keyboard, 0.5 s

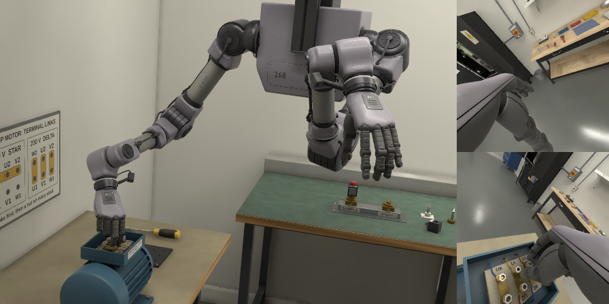R -267 660 1460, -1 100 1, 42 1 -91, 13, tips 15 33 124, 22 61 125, 5 61 125, -11 40 66, -27 38 59. L 271 284 1053, 0 100 0, -24 0 97, 96, tips 15 12 123, 26 -105 124, 5 -106 125, -16 -106 122, -40 -102 103. Base. Camera 883, 2 26 97, 100 -7 0

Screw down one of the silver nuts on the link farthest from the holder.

R> f2 s1 q45
